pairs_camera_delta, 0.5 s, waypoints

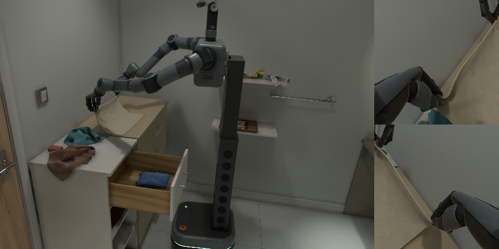R -514 -231 2177, -13 93 35, -97 -5 -24, 0, tips 17 46 123, 24 54 125, 6 48 125, -13 47 121. L -579 -98 1844, -12 90 42, 84 32 -44, 0, tips 16 -36 124, 24 -51 125, 6 -50 125, -13 -47 121. Base. Camera 1735, 5 -92 -38

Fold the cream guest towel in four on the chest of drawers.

R: position x=+31 y=+2 z=-9 rotation rx=+0.3 ry=-0.1 rz=+0.6 thumb thumb_x=+3 thumb_y=+17 thumb_z=-8 index index_x=-1 index_y=-13 index_z=-5 middle middle_x=+0 middle_y=-7 middle_z=-4 ring ring_x=+0 ring_y=+0 ring_z=+0 | L: position x=+30 y=+2 z=-9 rotation rx=+0.3 ry=-0.2 rz=+0.6 grip=+1 thumb thumb_x=+4 thumb_y=-24 thumb_z=-10 index index_x=-1 index_y=+14 index_z=-6 middle middle_x=+0 middle_y=+8 middle_z=-4 ring ring_x=+0 ring_y=+0 ring_z=+0 | base forward=+0 left=+0 turn_left=+0.0
